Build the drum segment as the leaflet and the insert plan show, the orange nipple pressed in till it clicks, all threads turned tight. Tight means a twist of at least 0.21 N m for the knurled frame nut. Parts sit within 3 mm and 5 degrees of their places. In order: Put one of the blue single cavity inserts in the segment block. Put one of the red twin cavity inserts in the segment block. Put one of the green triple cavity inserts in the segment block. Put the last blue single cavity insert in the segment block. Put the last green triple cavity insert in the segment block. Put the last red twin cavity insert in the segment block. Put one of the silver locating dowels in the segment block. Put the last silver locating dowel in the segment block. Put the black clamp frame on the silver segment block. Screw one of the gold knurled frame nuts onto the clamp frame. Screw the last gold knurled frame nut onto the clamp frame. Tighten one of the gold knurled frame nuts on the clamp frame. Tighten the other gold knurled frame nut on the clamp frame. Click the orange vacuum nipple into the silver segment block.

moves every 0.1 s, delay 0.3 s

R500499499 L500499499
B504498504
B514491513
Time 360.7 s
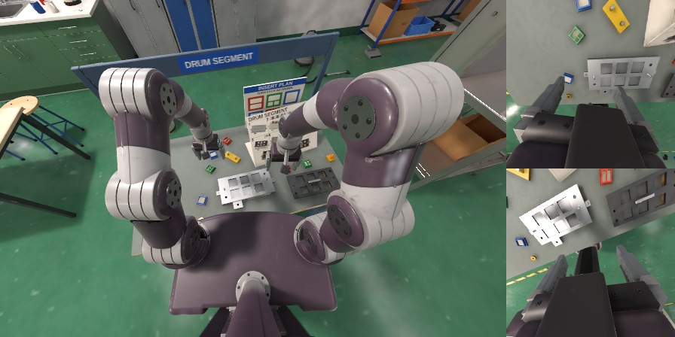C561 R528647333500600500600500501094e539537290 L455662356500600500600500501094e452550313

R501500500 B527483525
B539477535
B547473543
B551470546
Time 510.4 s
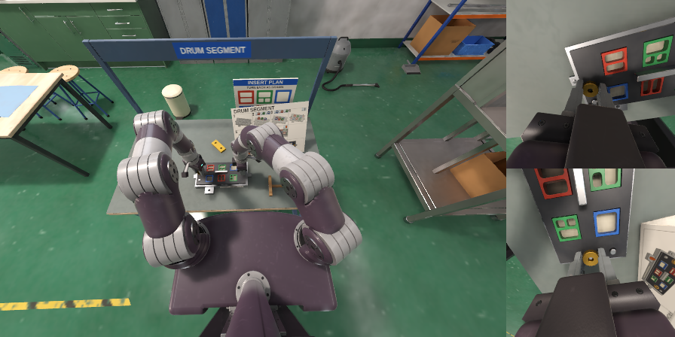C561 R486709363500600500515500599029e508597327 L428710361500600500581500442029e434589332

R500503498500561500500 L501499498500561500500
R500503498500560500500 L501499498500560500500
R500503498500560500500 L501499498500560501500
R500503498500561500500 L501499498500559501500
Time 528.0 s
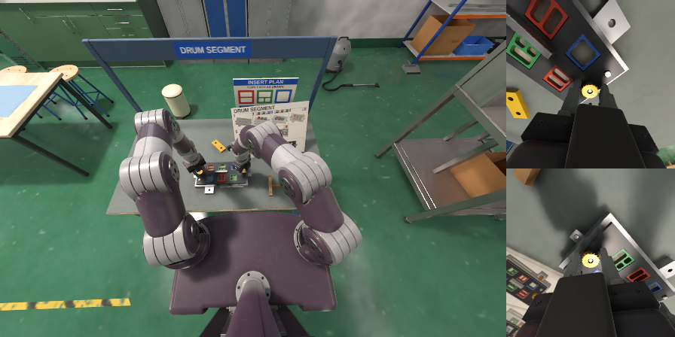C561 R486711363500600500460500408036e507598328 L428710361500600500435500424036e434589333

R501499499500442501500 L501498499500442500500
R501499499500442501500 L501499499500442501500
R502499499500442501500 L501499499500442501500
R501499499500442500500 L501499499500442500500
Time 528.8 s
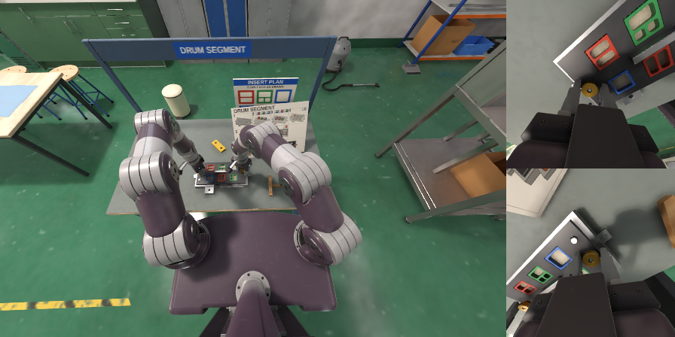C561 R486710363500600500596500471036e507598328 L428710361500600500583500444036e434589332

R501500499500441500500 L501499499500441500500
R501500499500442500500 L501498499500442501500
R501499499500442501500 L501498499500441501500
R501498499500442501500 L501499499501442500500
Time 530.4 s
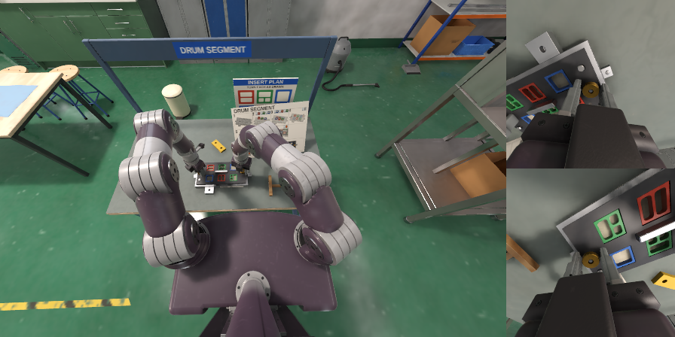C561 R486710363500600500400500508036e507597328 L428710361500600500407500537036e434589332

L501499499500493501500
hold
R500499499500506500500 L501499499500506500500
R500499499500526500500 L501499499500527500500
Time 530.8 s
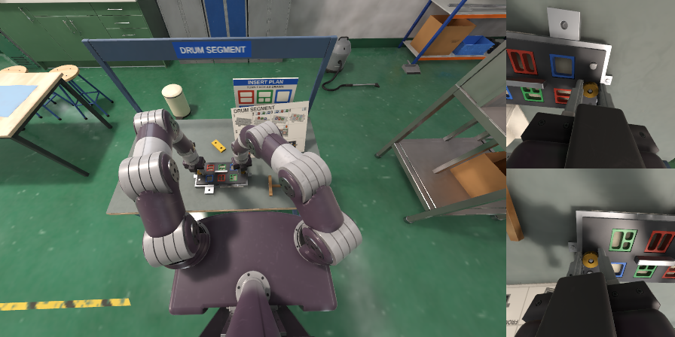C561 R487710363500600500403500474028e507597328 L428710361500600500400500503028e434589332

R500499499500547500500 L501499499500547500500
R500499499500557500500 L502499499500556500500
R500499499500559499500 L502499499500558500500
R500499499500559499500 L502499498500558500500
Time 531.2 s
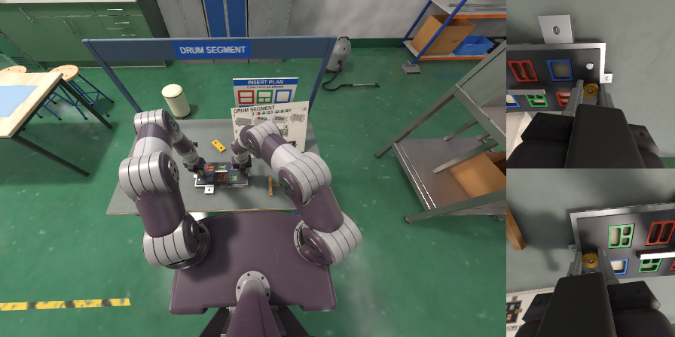C561 R487710363500600500400500507028e507597328 L428710361500600500407500537028e434589332

R500499499500559500500 L502499498500558500500
R500499499500560500500 L502499498500559500500
R500499499500559500500 L502499498500558500500
R500499498500560500500 L502499498499558500500
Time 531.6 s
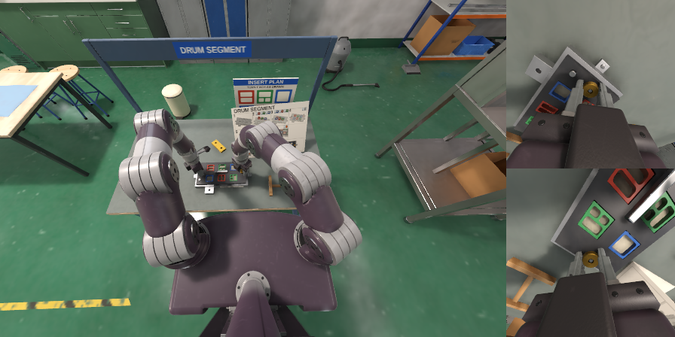C561 R487711363500600500439500579028e508597328 L428710361500600500466500594028e434589332

R500499498500560500500 L502499498499558500500
R500499498500559500500 L502499497499558500500
R500499498500560500500 L502499497499559500500
R500500498499559500500 L502499497499558500500
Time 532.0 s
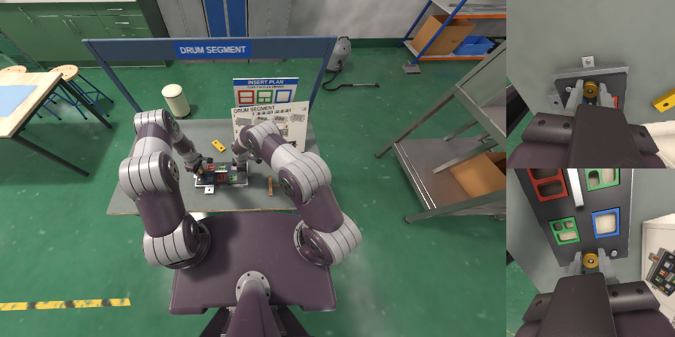C561 R487711363500600500518500598028e507597328 L428710361500600500547500588028e434589332

R500500498499560500500 L502499497499559500500
R500500498500560500500 L502499497499559500500
R500500498500560500500 L502499497499558500500
R500500498500560500500 L501499497499558501500
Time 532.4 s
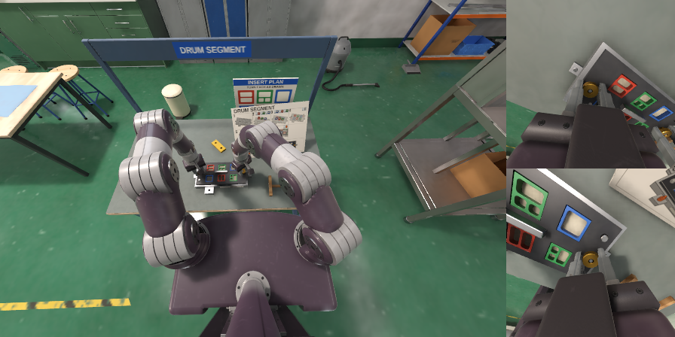C561 R486711363500600500590500543028e507597328 L428710361500600500599500513028e434589332

R500500498500559500500 L501499497500558501500
R500500498500559500500 L501499497500558500500
R500500498499560500500 L501499497500559500500
R500500498499560500500 L501499497500558500500
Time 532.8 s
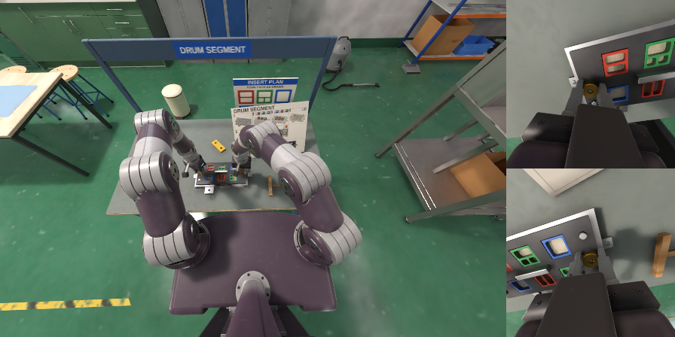C561 R486711363500600500596500471028e507597328 L428710361500600500582500443028e434589332

R500500498500560500500 L501499497500559501500
R500500498500559499500 L500499497500558501500
R500500498500560499500 L500499498500559500500
R499500498500560500500 L500499498499558500500
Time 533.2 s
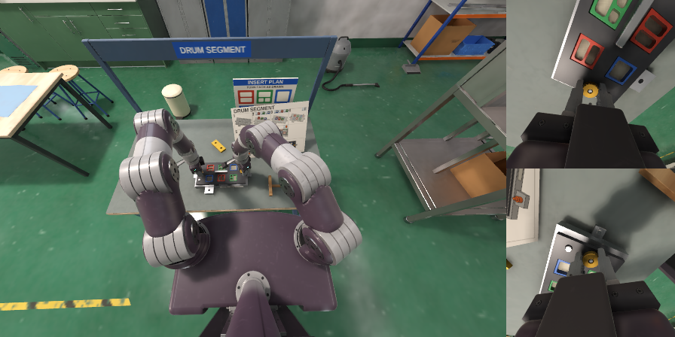C561 R486711363499600500542500409028e507597328 L428710361500600500512500401028e434589332

R499500498500558500500 L500499498500557500500
R499500498500550500500 L501499498500549500500
R499500498500538500500 L501499498500537500500
R499500499500522500500 L501499498500520500500
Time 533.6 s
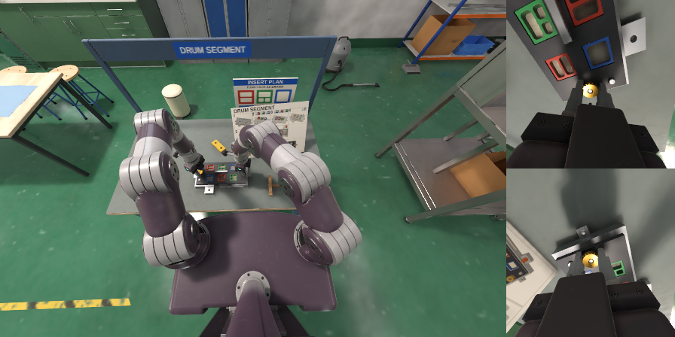C561 R486711363500600500454500411028e507597328 L428710361500600500428500430028e434589332

hold
L501499499500501500500
hold
hold
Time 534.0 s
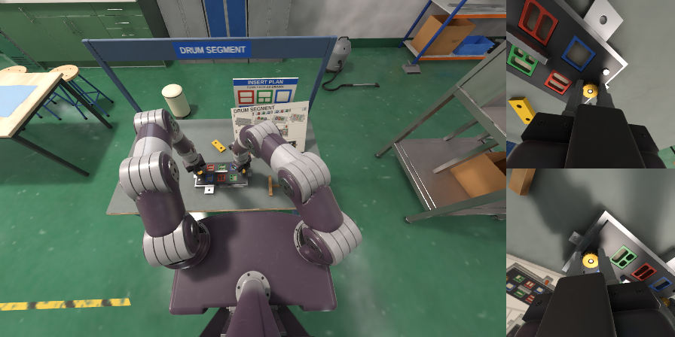C561 R486711363500600500432500426028e507597328 L428710361500600500413500450028e434589333

R501499499500500500500
hold
hold
hold
R500499499500500500510 L501499498500499500510
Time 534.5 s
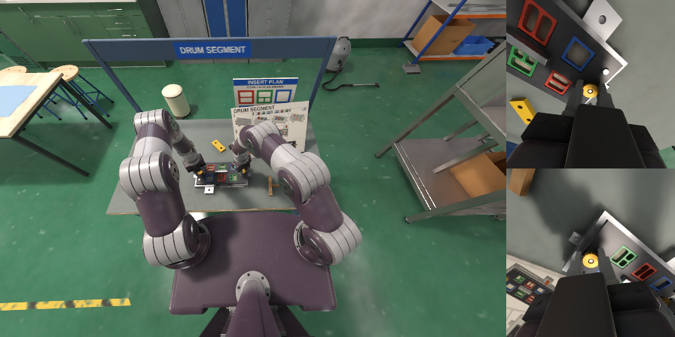C561 R487711363500600500433500426028e507597328 L428710361500600500413500451028e434589333

R500499499500500500508 L501499498500499500508
R501499499 L501499499500500500500
hold
R501499499500498500500 L501499499500498500500
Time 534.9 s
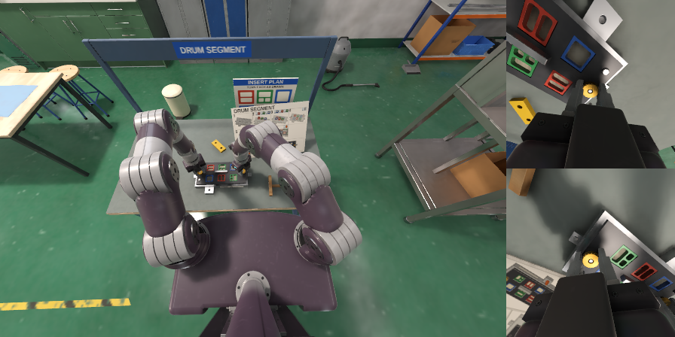C561 R486711363500600500433500426036e507597328 L428711361500600500413500450036e434589333

R501499499500481501500 L501499499500479500500
R500500499500459501500 L501499499500457500500
R500500498500445501500 L501499499500444501500
R500499498500442500500 L501499499500442501500
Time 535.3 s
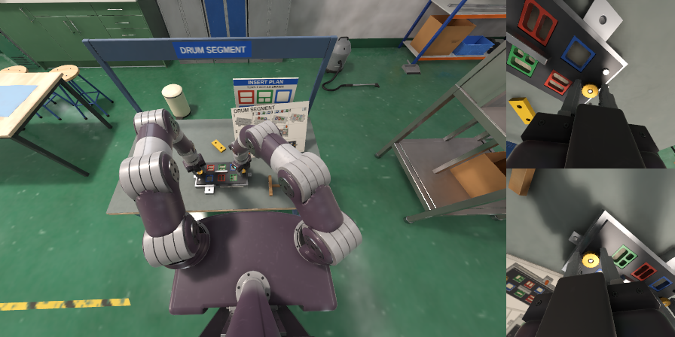C561 R486711363500600500440500420036e507597328 L428711361500600500419500442036e434589333

R501499499501442500500 L501499499500442500500
R501499500500441501500 L500499499500442500500
R501499499500442501500 L500499499500442500500
R501499499500441501500 L501499499500441500500
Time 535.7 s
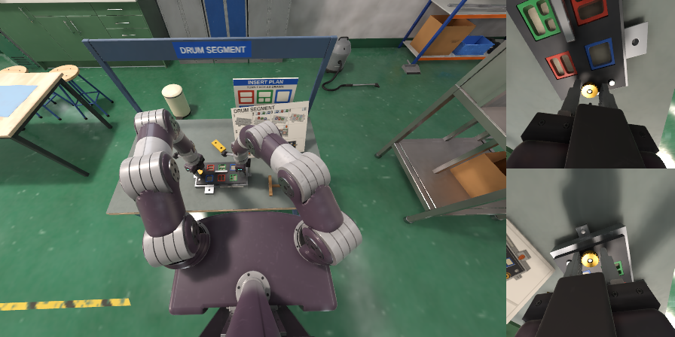C561 R486711363500600500507500400036e507597328 L428711361500600500477500403036e434589333

R502499499500442500500 L501498499500442500500
R502499499500442500500 L501498499500442500500
R501499499500441500500 L501499499500441500500
R501499499500441501500 L501499499500441500500
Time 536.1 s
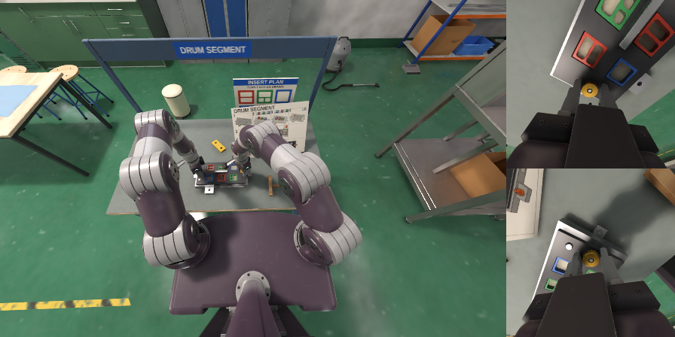C561 R486711363500600500579500439036e507597328 L428711361500600500557500418036e434589333

R501499499500442501500 L501499499500442500500
R501499499500442500500 L501499499500442500500
R501499499500442500500 L501499499500442500500
R501499499500442500500 L501499499500442500500
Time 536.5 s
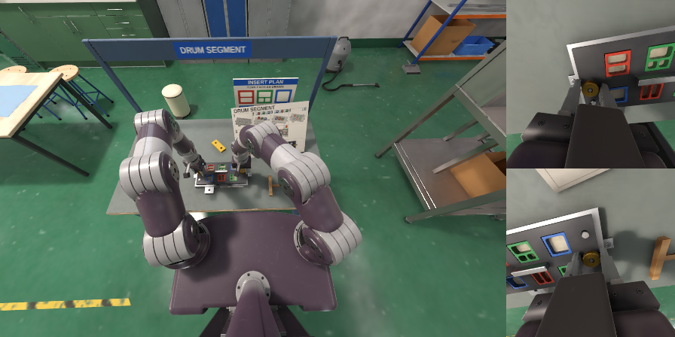C561 R486711363500600500598501518036e507597328 L428711361500600500599500489036e434589333

R501500499501442501500 L501499499500442500500
R501500499501442501500 L501499499500442500500
R501499499500442500500 L501498499500442500500
R500499499500442500500 L501499499500442500500
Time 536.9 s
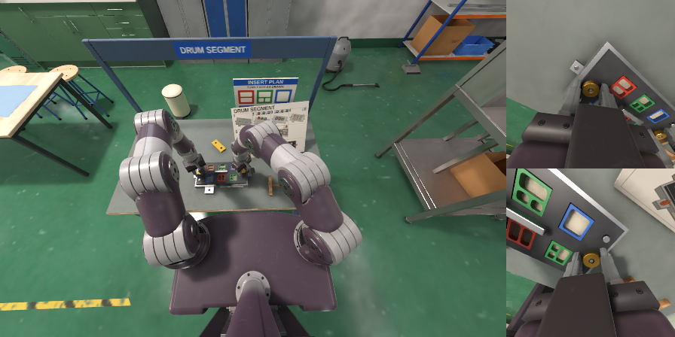C561 R486711363500600500552500585036e507598328 L428711361500600500575500566036e434589333

R500499500500442500500 L501499499500441500500
R501499499500442500500 L501499499500441501500
R501499499500441501500 L501499499500442501500
R501499498500442501500 L501499499500442500500
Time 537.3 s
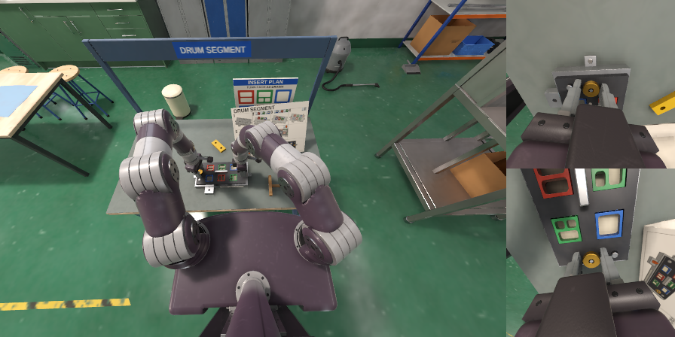C561 R486711363500600500471500596036e507598328 L428711361501600500501500600036e434589333

R502499499501442501500 L501499499501442500500
R501499499501442501500 L501499499501443500500
R501499499500450500500 L501499499500450500500
R501499499500461500464 L501498499500460500464
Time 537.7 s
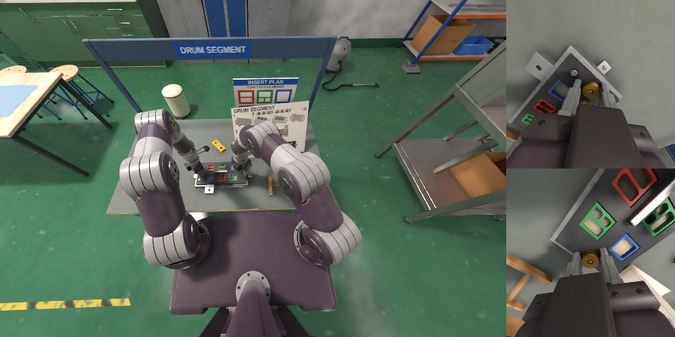C561 R486711363500600500409500542036e507597328 L428711361501600500425501567036e434589333

R501499499500477500500 L501498499500477501500
hold
L501499499500499500500
R500499500500503501500 L501499499500503500500
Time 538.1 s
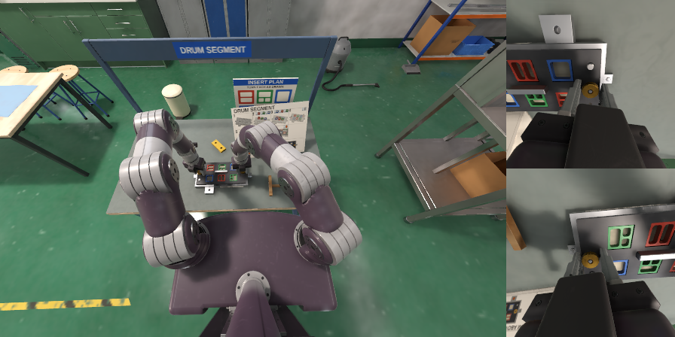C561 R487711363500600500403500478029e507597328 L428711361501600500400501507029e434589333

R500499500500521501500 L501499499500521500500
R500499500501543500500 L502499499500543500500
R500499500501555500500 L502499499500555500500
R500499500500559500500 L502499499500558500500
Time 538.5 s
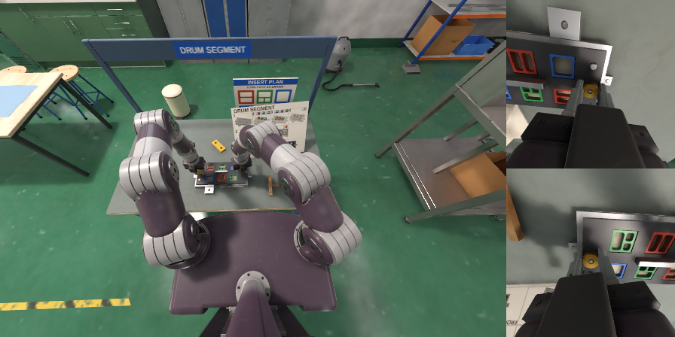C561 R487711363500600500402500478029e507598328 L428711361500600500400500508028e434589333

R500499499500559500500 L502499499500558500500
R500499499500559500500 L502499498500558500500
R500499499500558500500 L502499498500558500500
R501499499500558500500 L502499498500558500500
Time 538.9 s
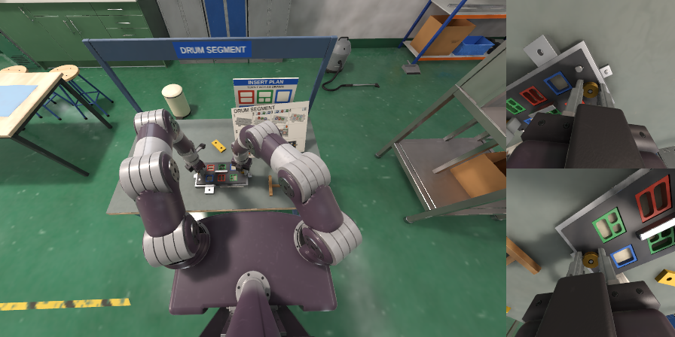C561 R487711363500600500421500561029e507597328 L428711361500600500442500582028e434589333

R501499499500559500500 L502499498500558500500
R501499499500559500500 L502499498500558500500
R501499498500558499500 L502499497499559500500
R501500498500558499500 L502499497499559500500
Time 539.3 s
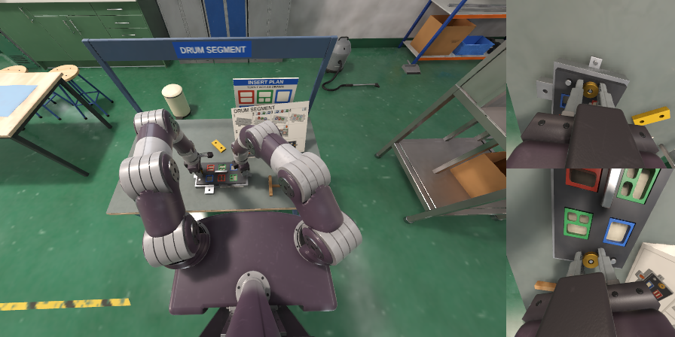C561 R487711363500600500491500600029e507597328 L428711361500600500521500598028e434589332

R501500498500558500500 L502499497499558500500
R501500498500558500500 L502499497499558500500
R501500498500558500500 L502499497499558500500
R501500497500558500500 L502499497499558500500
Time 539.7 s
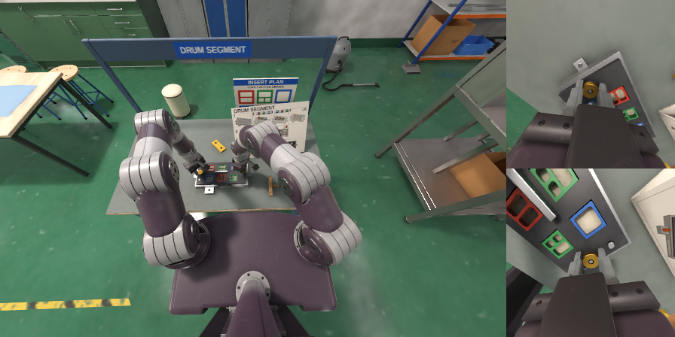C561 R486711363500600500568500573029e507597328 L428711361500600500587500550028e434589332

R500500497500559500500 L501499497499559500500
R500500498499558500500 L501499499500559499500
R500500499500559500500 L502499499500559500500
R500500499500559501500 L502499499500559500500
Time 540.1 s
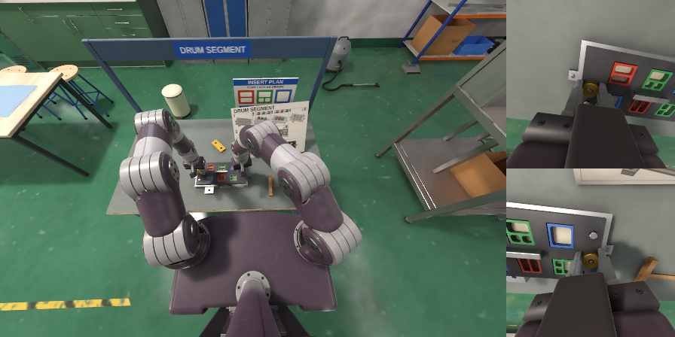C561 R486711363500600500599500510030e507597328 L427711361500600500598500481029e434589333

R500500499500560501500 L502500498500560500500
R501500499500559500500 L502500498500559500500
R501500499500559499500 L501500498500559500500
R501500499500558499500 L501499498500558500500
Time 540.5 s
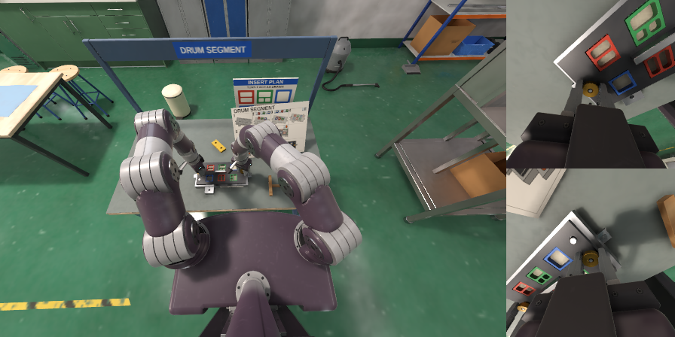C561 R486711363499600500575500433029e507597328 L428711361500600500552500414029e434589333

R501500499500550500500 L501499498500550500500
R502500499500540500500 L502499498500540500500
R502500498500524500500 L501499498500524500500
L501499498
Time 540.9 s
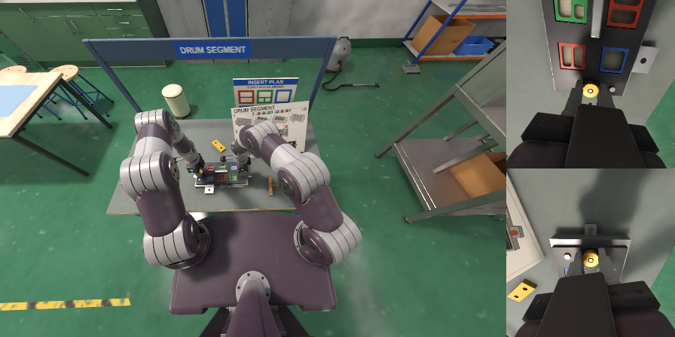C561 R486711363500600500495500400030e507597328 L428711361500600500466500406029e434589333

R501500498500503500500
hold
hold
R501500498500501500512 L501499498500502500512
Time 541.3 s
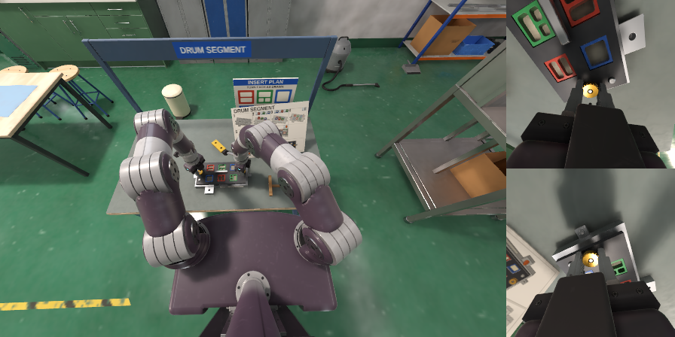C561 R486711363500600500475500403028e507597328 L428711361500600500448500415028e434589333

hold
hold
hold
R501499499 L501498500
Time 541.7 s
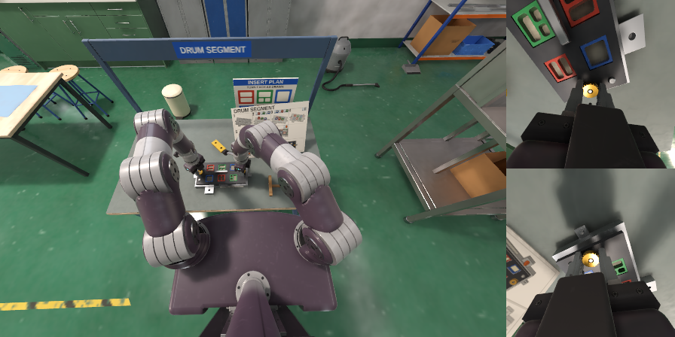C561 R486711363500600501474501403041e507597328 L428711361500600500447500415040e434589333

R501492499 L501491500
R502484499 L500483499500499501500
R509479501500498500500 L496480499500492501500
R520482502499497500500 L490483499500483500500
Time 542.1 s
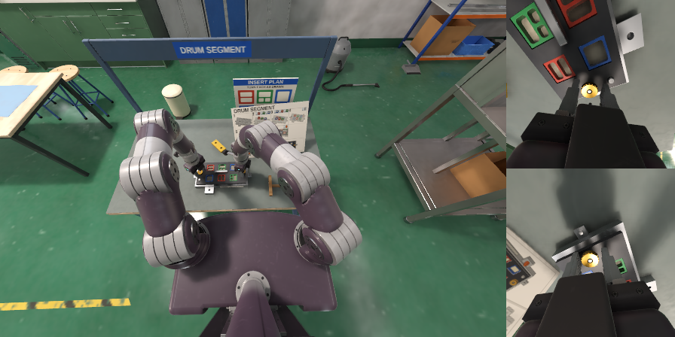C561 R486709363500600500474500404040e507596328 L428709361500600500446500416040e434588332

R537488504499494500500 L481488500500471500500
R552495507500491500500 L474493501500460500500
R561499509500490500500 L470495501500454500500
R564500509500490500500 L469495501500452500500
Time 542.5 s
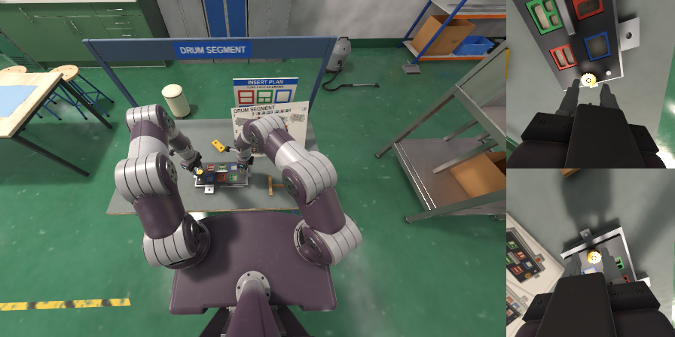C561 R494703364500600500478500402040e512589329 L423703361500600500467500405040e432583331

R565499509500489500500 L468495500500452500500
R566500508500489499500 L468495500500452500500
R566499509501489499500 L468494500500451501500
R566499508501489499500 L469495500500451501500
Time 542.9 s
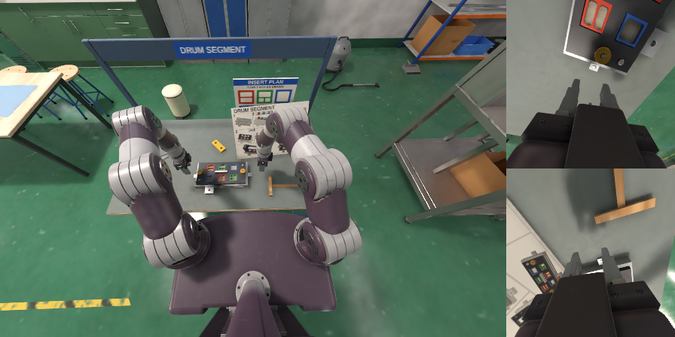C561 R520703367499600500493499400040e528586333 L410702362500600500534500406040e423584328

R566500508500489500500 L469495500500452501500
R566500509500489499500 L471495500500455500500
R566500509500489499500 L478496500500465500500
R566500509500489499500 L485497499500477500500
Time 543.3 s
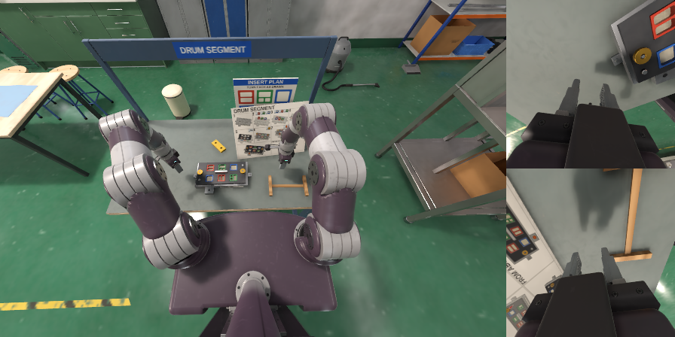C561 R546703371499600500509500400040e546586335 L397700363500600500587500451040e416586326

R566500509501489499500 L493498499500488501500
R564500508501490499500
R558499507500491499500 L501499499
R547500506500492499500
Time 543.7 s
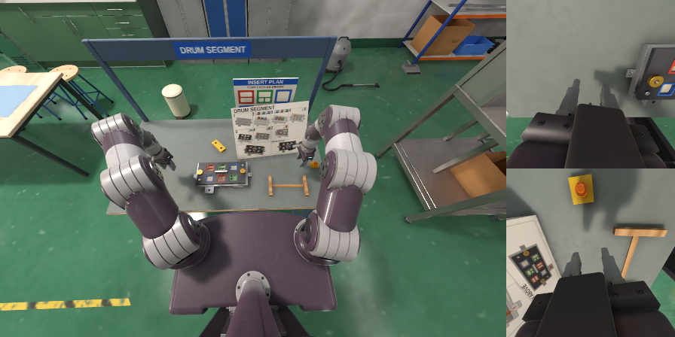C561 R576703375499600500526500403040e563590335 L390699363500600500599500487040e412587325

R529503504
R513506501501498499500
R504505500
hold
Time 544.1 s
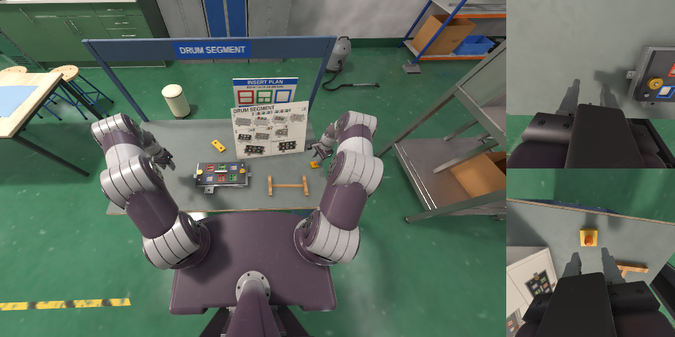C561 R592704377499600500534500406040e574595334 L389699363500600500599500486040e412587325

L500499499
hold
hold
hold
hold
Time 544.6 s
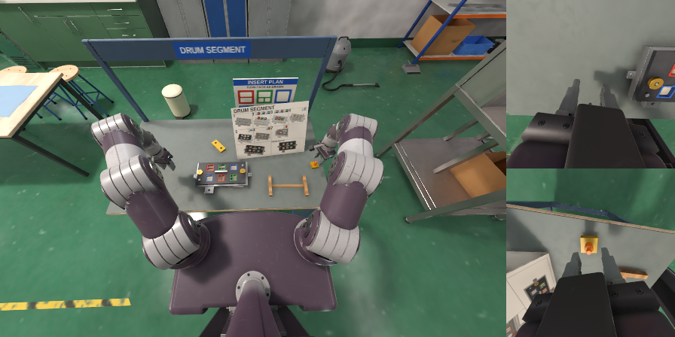C561 R593705377500600500535500406040e574597335 L389699363500600500599500486040e412587325

R499499500
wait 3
R500504499500499500500
R500508500
R499511500
R500512500500499500500
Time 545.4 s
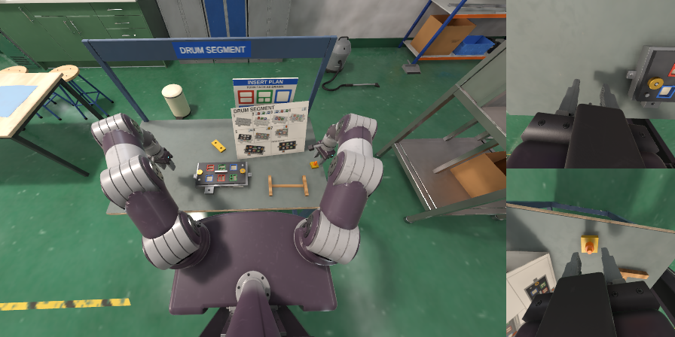C561 R593705377500600500535500406040e574597335 L389699363500600500599500486040e412587325

R500516499
R500518499 L500499499
R500515499
R500510499500500500460
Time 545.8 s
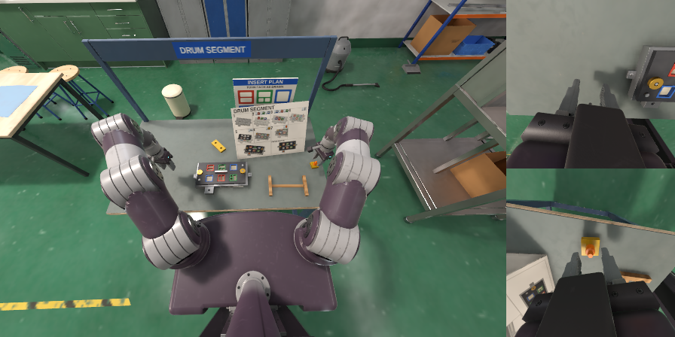C561 R593712378500600500536500407040e574603336 L389699363500600500599500486040e412587325

R500505499
hold
hold
R500498499
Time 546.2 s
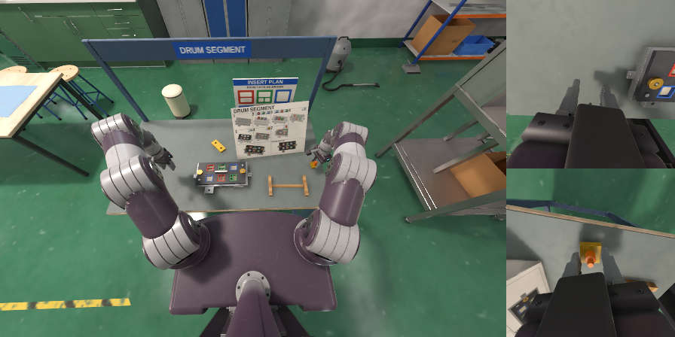C561 R593717378500600499536499407021e575607336 L389699363500600500599500486040e412587325

R500491499
R500482499
R497470498
R490464496500498500500
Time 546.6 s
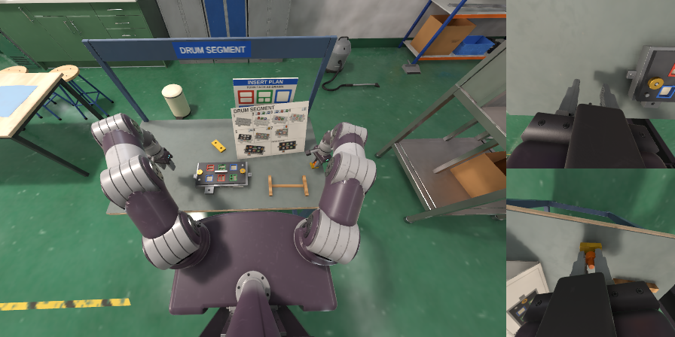C561 R593716378500600499536500407018e574606336 L389699363500600500599500486040e412587325

R475472492500494500500
R460484488500491500500
R448494485499488501500
R441498484499486501500
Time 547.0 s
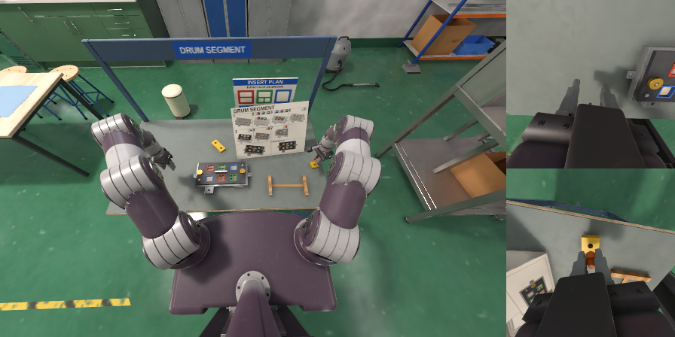C561 R590705377500600501538500408018e571594335 L389699363500600500599500486040e412587325

R439499483499486501500
R438499482500486501500
R438499481500486501500
R439500481500486501500
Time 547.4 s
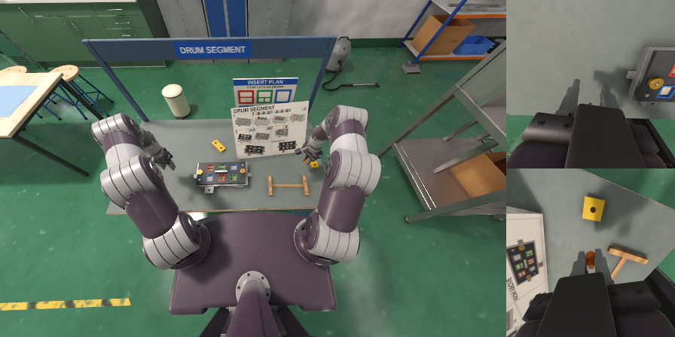C561 R568702372501600500554500416018e558587335 L389699363500600500599500486040e412587325

R438500482499485501500
R438499482499485501500
R438499482500486501500
R439500482500486501500
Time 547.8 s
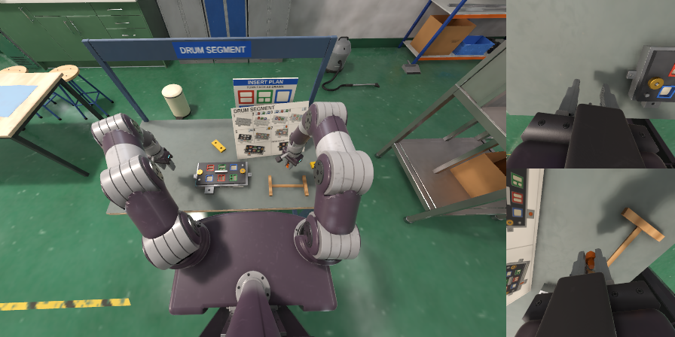C561 R543702365501600500569500428018e541583333 L389699363500600500599500486040e412587325

R439500482500485501500
R439499482500485501500
R439499483500486501500
R438499482499486501500
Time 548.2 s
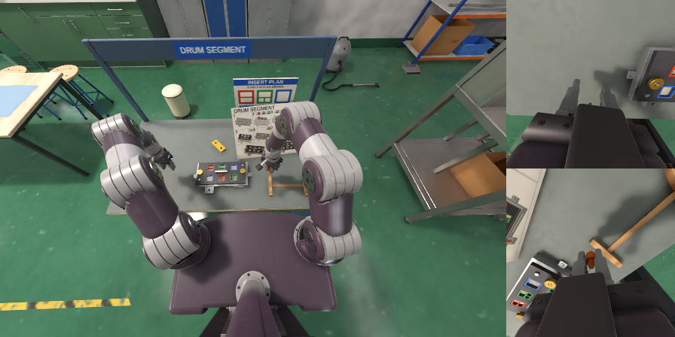C561 R517702359501600500583499444018e523583329 L390699363500600500599500486040e413587325

R438500482499486501500
R439499482500486502500
R440499482500485502500
R439499482500485501500
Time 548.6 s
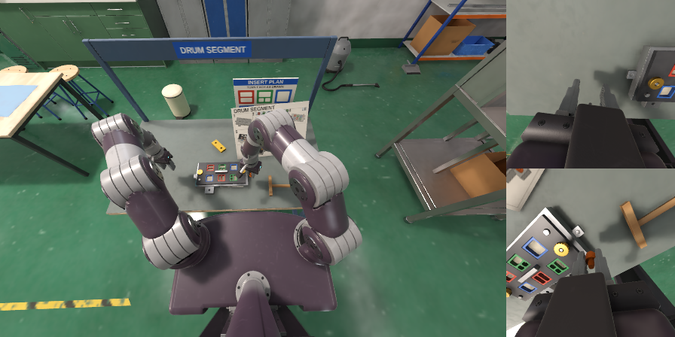C561 R492702352501600500592499462018e507585322 L390699363500600500599500486040e413587325

R439500482499486501500
R439500481500486501500
R443500482500487501500
R450502484500488501500
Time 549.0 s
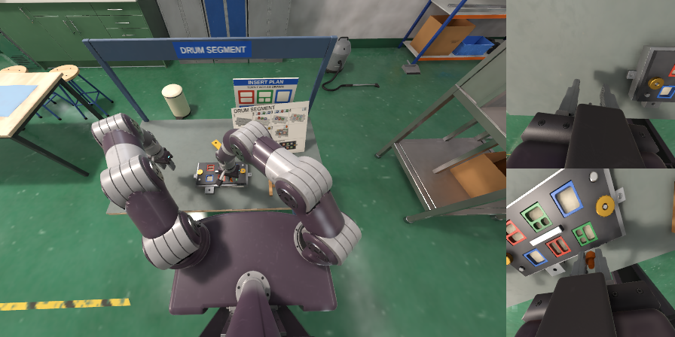C561 R464702345501600500599499484018e494590315 L390699363500600500599500486040e413587326

R466510489500491502500
R481518493500495501500
R492519497500498501500
R498515499
